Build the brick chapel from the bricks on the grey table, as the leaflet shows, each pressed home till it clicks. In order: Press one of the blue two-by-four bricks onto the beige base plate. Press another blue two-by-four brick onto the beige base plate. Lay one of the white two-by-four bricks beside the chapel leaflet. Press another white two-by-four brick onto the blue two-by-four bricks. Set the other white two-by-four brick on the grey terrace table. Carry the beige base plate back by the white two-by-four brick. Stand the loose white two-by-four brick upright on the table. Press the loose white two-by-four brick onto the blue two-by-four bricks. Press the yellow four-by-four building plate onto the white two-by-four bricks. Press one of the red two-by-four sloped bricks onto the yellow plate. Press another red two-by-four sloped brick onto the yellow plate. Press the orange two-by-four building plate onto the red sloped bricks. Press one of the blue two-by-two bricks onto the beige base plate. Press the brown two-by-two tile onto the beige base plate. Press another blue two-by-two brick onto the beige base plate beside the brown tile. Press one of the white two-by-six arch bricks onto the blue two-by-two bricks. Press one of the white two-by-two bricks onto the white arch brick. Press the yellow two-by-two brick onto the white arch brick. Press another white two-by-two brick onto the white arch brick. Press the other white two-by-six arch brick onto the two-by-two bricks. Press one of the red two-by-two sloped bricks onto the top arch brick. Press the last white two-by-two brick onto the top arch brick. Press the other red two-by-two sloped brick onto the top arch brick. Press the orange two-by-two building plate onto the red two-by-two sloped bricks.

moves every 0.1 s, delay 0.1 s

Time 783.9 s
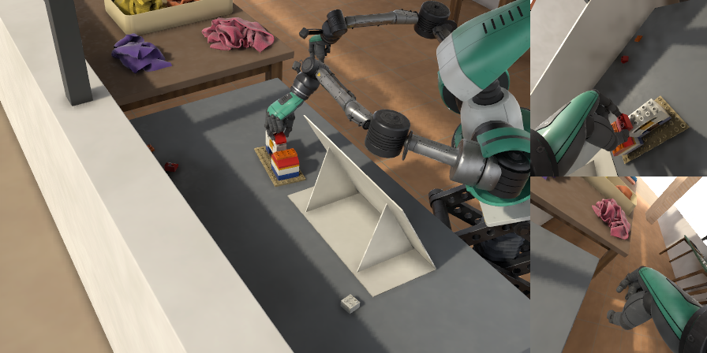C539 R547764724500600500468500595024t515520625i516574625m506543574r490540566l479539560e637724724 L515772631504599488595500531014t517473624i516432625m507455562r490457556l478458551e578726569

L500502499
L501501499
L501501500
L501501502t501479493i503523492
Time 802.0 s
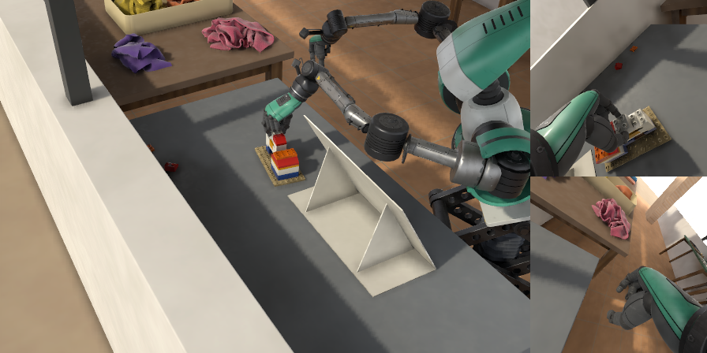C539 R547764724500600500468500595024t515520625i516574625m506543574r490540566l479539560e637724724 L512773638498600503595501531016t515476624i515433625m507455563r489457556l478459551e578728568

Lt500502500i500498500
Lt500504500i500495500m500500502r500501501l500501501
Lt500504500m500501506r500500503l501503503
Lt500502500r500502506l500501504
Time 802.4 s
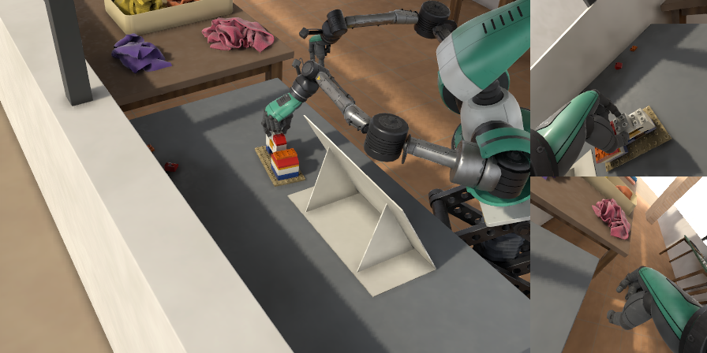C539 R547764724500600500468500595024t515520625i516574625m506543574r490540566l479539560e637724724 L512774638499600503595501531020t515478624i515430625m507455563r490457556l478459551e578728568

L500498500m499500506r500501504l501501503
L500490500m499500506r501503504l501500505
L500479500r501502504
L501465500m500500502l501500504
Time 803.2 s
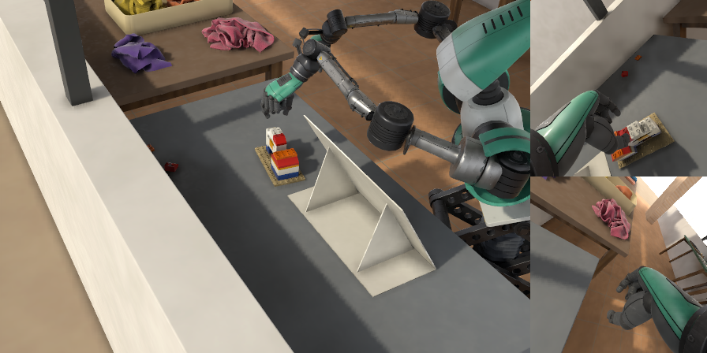C539 R547764724500600500468500595024t515520625i516574625m506543574r490540566l479539560e637724724 L512754638499600503595500531024t515480624i515426625m506457574r490460565l479461559e580720571

L509435486499502501500e512466495
Re500501500 L513438477499503502500e508464481
L516440470499504503500e507462468
L519451462499505502500e504470456
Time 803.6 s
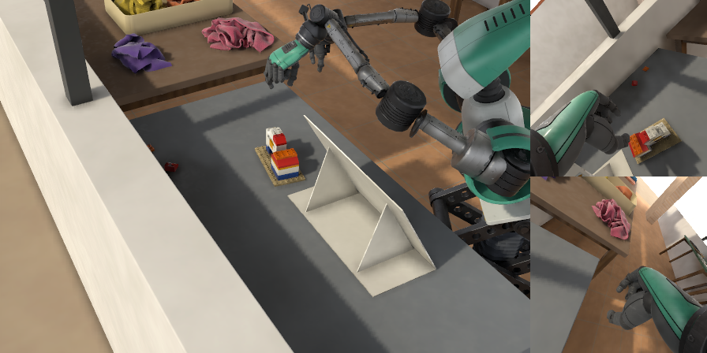C539 R546763724500600500468500595024t515520625i516574625m506543574r490540566l479539560e637722724 L515726632496600502596503529024t515480624i515426625m506457574r490460566l479461560e585705569

L522450457499506503500e505471448
L527460451499506503500e504480441
L529466447499507504500e506486438
L530474443499507504500e509493434
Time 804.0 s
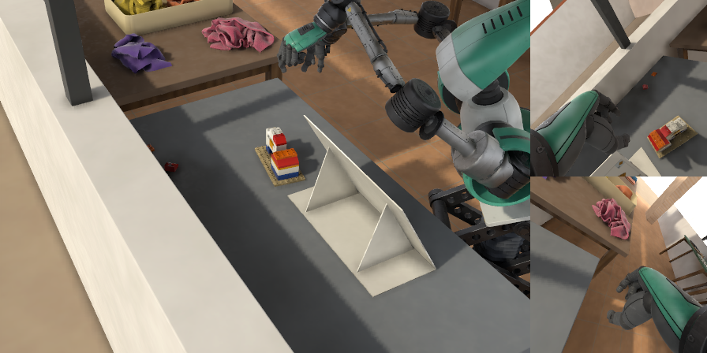C539 R546764724500600500468500595024t515520625i516574625m506543574r490540566l479539560e637724724 L524707616492600501597508521024t515480624i515426625m506457574r490460566l479461560e587694549

L531482441498508504500e512500433
L532489439498508504500e515506433
L532495438499508504500e519512433
L532499438499507504500
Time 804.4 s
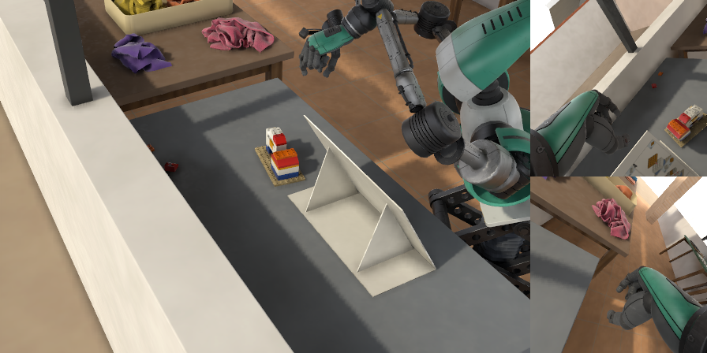C539 R546764724500600500468500595024t515520625i516574625m506543574r490540566l479539560e637724724 L536698592486599501598514510024t515480624i515426625m506457574r490460566l479461560e592693521

L533501438499508504500
L532503438499508504500
L532502438499508504500
L532502438499507504500e543531451
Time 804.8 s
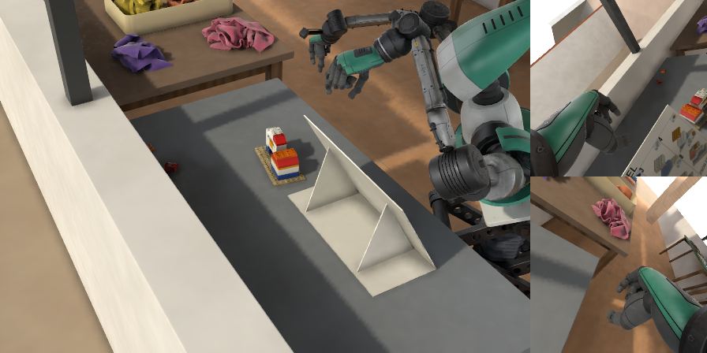C539 R547764724500600500468500595024t515520625i516574625m506543574r490540566l479539560e637724724 L549698567479598502598521499024t515480624i515426625m506457574r490460566l479461560e602702496

L533502438499508505500e546534457
L533502438499508505500
L532501438500508504500
L532502438500507504500
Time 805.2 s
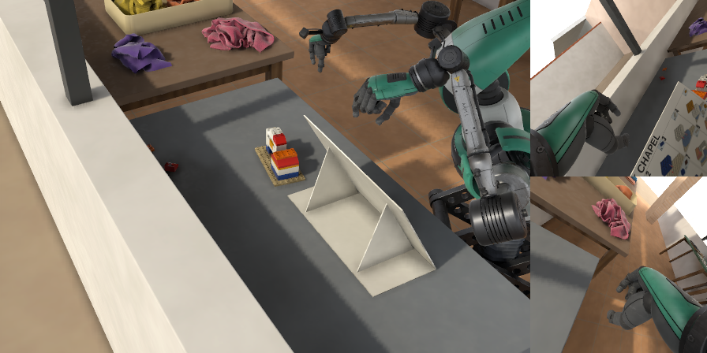C539 R547763724500600500468500595024t515520625i516574625m506543574r490540566l479539560e637724724 L562698542472596504595528488024t515480624i515426625m506457574r490460566l479461560e621716478

L530501441500507504500
L524501454500506503500
L516501470500504502500
L507501486
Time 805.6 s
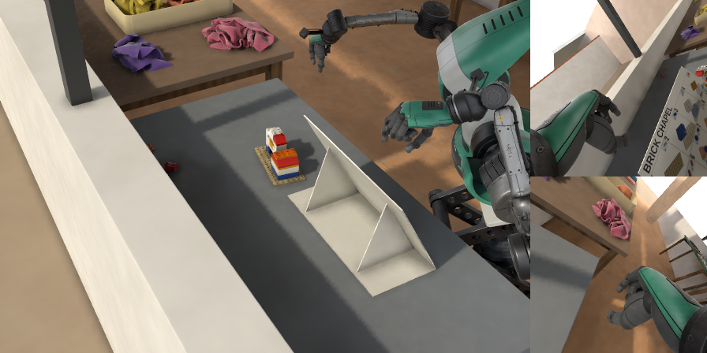C539 R547763724500600500468500595024t515520625i516574625m506543574r490540566l479539560e637724724 L574698519467594508592534479024t515480624i515426625m506457574r490460566l479461560e640731471

hold
hold
hold
hold
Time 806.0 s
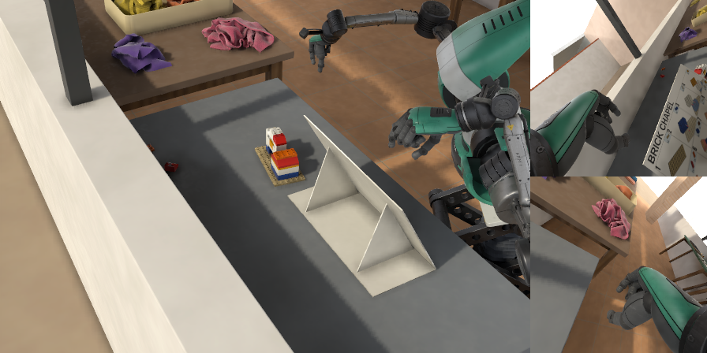C539 R547764724500600500468500595024t515520625i516574625m506543574r490540566l479539560e637724724 L575698516466594509591535478024t515480624i515426625m506457574r490460566l479461560e643733470

B502495504
B507487510
B512478518
B517470525
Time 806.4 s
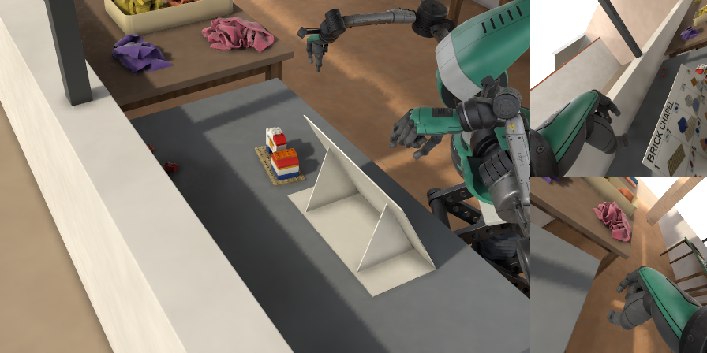C539 R543763724500600500466500594024t515520625i516574625m506543574r490540566l479539560e634724726 L576698516466594508592535480024t515480624i515426625m506457574r490460566l479461560e643733472

B521462531
B525455537
B529449541
B532444546
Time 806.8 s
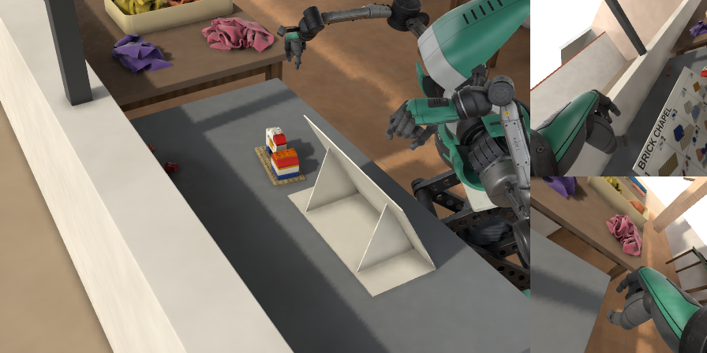C539 R524763729500600500458500591024t515520625i516574625m506543574r490540566l479539560e616724737 L575698525466594505593535488024t515480624i515426625m506457574r490460566l479461560e646733485

B534441549
B536438551
B537437552
B537437553
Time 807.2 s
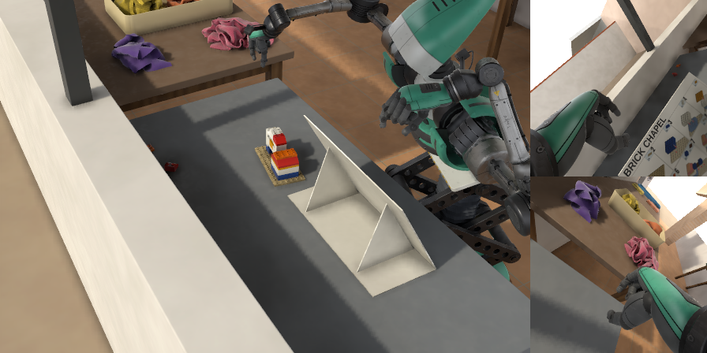C539 R494763731500600500445500584024t515520625i516574625m506543574r490540566l479539560e585724752 L573698537465594500594535501024t515480624i515426625m506457574r490460566l479461560e649733506

B536438552
B534440549
B532444546
B529449542
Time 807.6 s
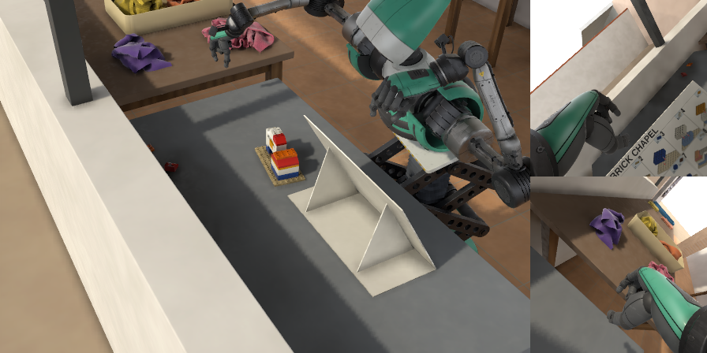C539 R462764730500600500434500575024t515520625i516574625m506543574r490540566l479539560e550724763 L569698549466594495593534515024t515480624i515426625m506457574r490460566l479461560e649733530

B526455538
B522461532
B517469526
B512477519
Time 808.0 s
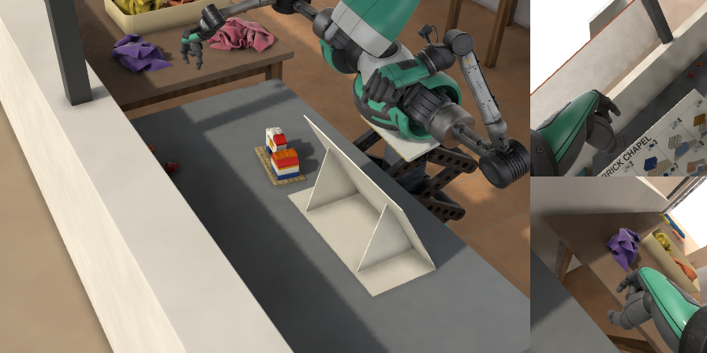C539 R440764725500600500426500568024t515520625i516574625m506543574r490540566l479539560e522724768 L565698556467594491591534524024t515480624i515426625m506457574r490460566l479461560e647733547

B507486512
hold
hold
hold
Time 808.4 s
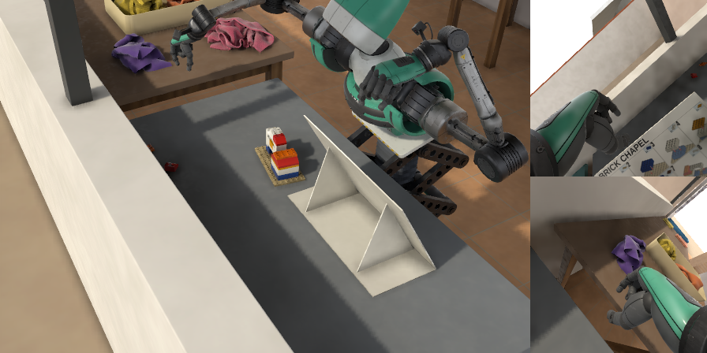C539 R434764724500600500424500566024t515520625i516574625m506543574r490540566l479539560e512724769 L564698558467594490590534527024t515480624i515426625m506457574r490460566l479461560e646732553

hold
hold
hold
hold
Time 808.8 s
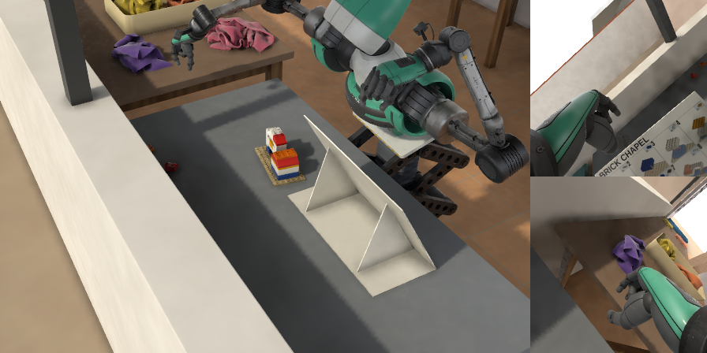C539 R435764723500600500425500566024t515520625i516574625m506543574r490540566l479539560e513724769 L565698558467594490590534527024t515480624i515426625m506457574r490460566l479461560e646733553

hold
R500501490500498500500
R500502478500495500500
R499506464500493500500
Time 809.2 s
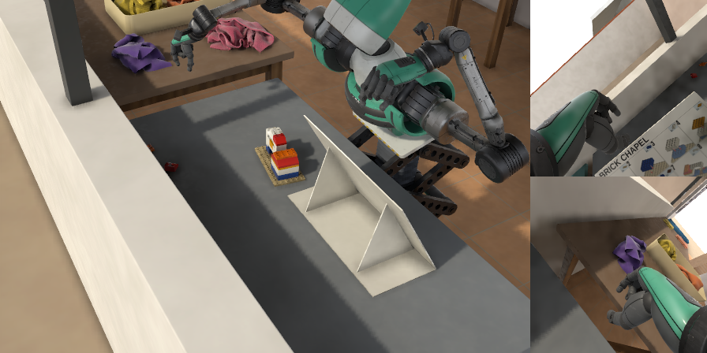C539 R435764721500600500423500564024t515520625i516574625m506543574r490540566l479539560e512724768 L565698558467594490590534527024t515480624i515426625m506457574r490460566l479461560e646733553

R499509453500493500500
R498511444500495500500
R497511438e475483457
R497511435e475485450
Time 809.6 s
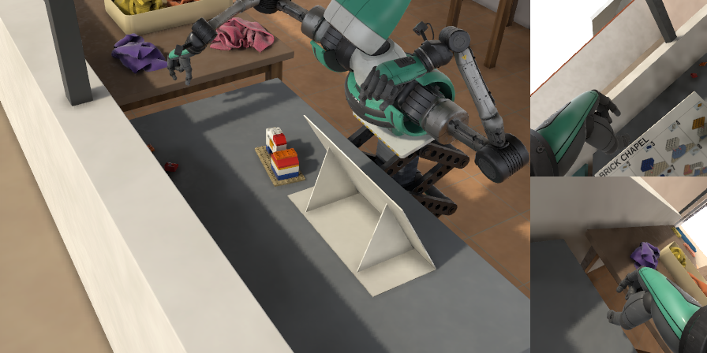C539 R434767701500600500418500558024t515520625i516574625m506543574r490540566l479539560e505719759 L565698558467594490590534527024t515480624i515426625m506457574r490460566l479461560e646733553

R499511434500499501500e478489448
R501513435500496501500e481496449
R502514435499491501500e486497452
R502514436499486500500
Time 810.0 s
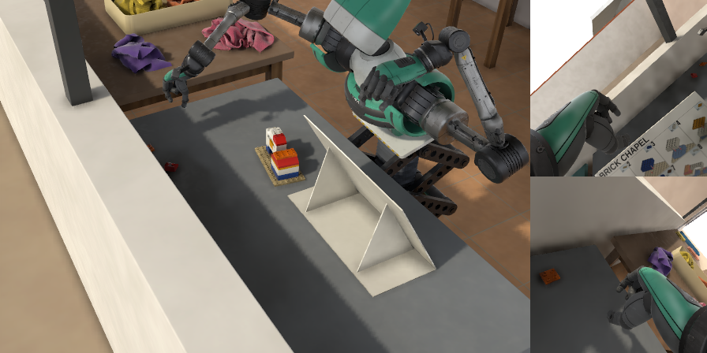C539 R434772674500600501416499555024t515520625i516574625m506543574r490540566l479539560e496714738 L565698558467594490590534527024t515480624i515426625m506457574r490460566l479461560e645733553

R501512436499482500500
R499509435499482500500
R498508435499485501500
R497507440500489501500
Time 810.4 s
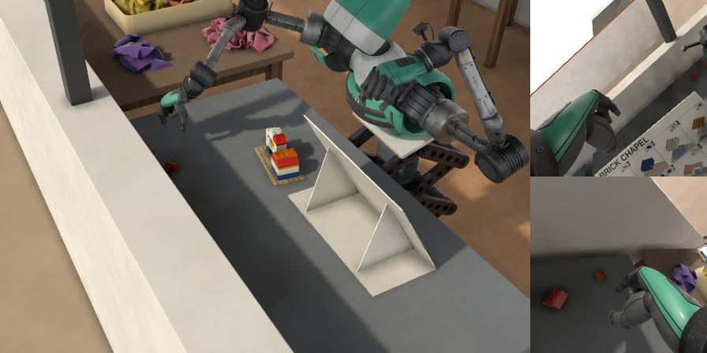C539 R434777647500600500406500534024t515520625i516574625m506543574r490540566l479539560e492716719 L565698558467594490590534527024t515480624i515426625m506457574r490460566l479461560e645733553

R497508448500492501500
R498511461499495501500
R498513473499497501500t500499500i499502500
R498512486
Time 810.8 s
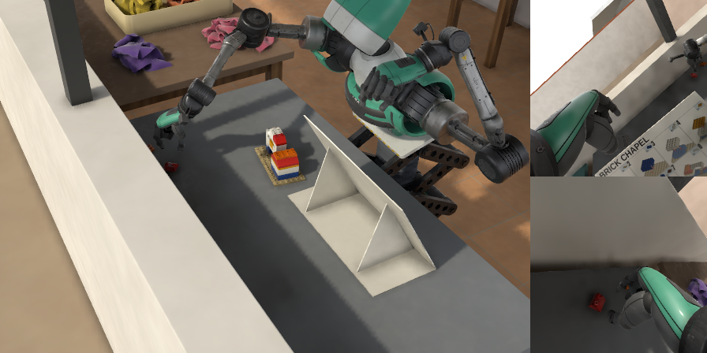C539 R434781627500600500403500525024t515520625i516574625m506543574r490540566l479539560e493720700 L565698558467594490590534527024t515480624i515426625m506457574r490460566l479461560e645733553

R499509495
R499506500
hold
hold
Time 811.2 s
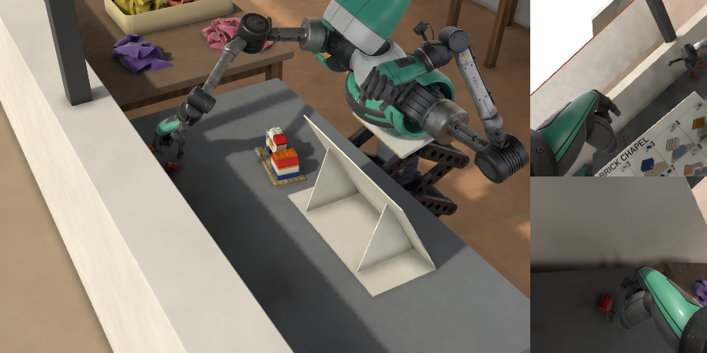C539 R433784625500600500403500524025t515519625i515575625m506543574r490540566l479539560e494723696 L565698558467594490590534527024t515480624i515426625m506457574r490460566l479461560e645733553

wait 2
R499509500
R499518500
R499521500
R500518500t500504500i500498500
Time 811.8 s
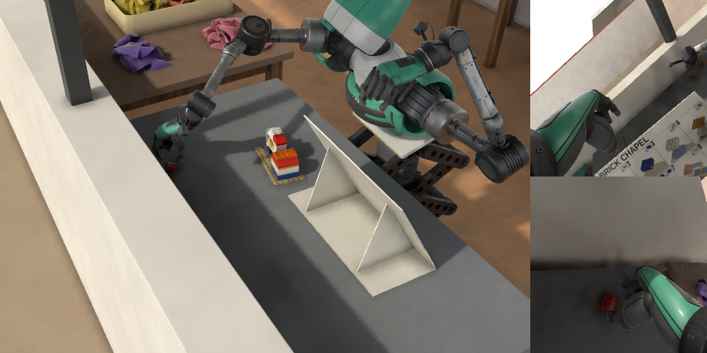C539 R433788625500600500403500524025t515519625i515575625m506543574r490540566l479539560e493724696 L565698558467594490590534527024t515480624i515426625m506457574r490460566l479461560e646733553

R500512500t500506500i500496500
R500507500i500496500
R500503500t500505500i500496500
Rt500505500i500496500
